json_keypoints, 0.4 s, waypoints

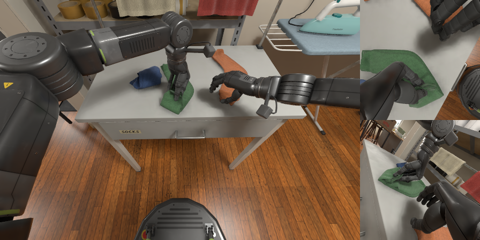R 527 -143 874, 30 34 -89, 58 67 45, 40, tips 15 19 125, 21 74 125, 4 75 125, -13 75 122, -27 77 109. L 535 9 857, -52 26 -81, -72 37 59, 0, tips 17 -38 125, 23 -53 126, 8 -50 126, -13 -47 122, -28 -49 109. Base. Head 0 46. Camera 156 -2 1251, 57 0 -82, 0 -100 0
{"right": {"points": [491.5, -184.3, 981.1, 509.8, -163.7, 860.4, 545.1, -123.0, 887.8], "thumb": [14.8, 19.0, 124.5], "index": [21.2, 74.4, 125.4], "middle": [3.9, 74.6, 125.0], "ring": [-12.6, 74.7, 121.7], "little": [-27.4, 76.9, 109.5]}, "left": {"points": [598.1, -22.9, 954.7, 528.1, 12.5, 863.3, 542.5, 5.2, 851.6], "thumb": [17.4, -38.2, 125.2], "index": [22.6, -52.8, 126.4], "middle": [7.6, -50.2, 125.7], "ring": [-12.7, -47.2, 121.9], "little": [-27.6, -49.1, 109.0]}, "base": [0.0, 0.0, 0.000], "head": [-0.001, 0.797]}

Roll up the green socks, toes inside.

{"right": {"points": [491.5, -184.2, 981.1, 509.8, -163.7, 860.4, 545.1, -123.0, 887.8], "thumb": [14.6, 19.5, 124.0], "index": [21.1, 74.7, 125.0], "middle": [3.9, 74.7, 125.1], "ring": [-12.2, 75.2, 121.4], "little": [-27.0, 77.2, 109.4]}, "left": {"points": [595.4, -24.3, 955.1, 523.3, 12.5, 863.9, 556.2, -4.3, 841.4], "thumb": [14.7, -23.3, 124.1], "index": [21.6, -66.0, 125.4], "middle": [4.5, -66.6, 125.2], "ring": [-12.7, -69.4, 122.8], "little": [-29.5, -71.8, 109.9]}}
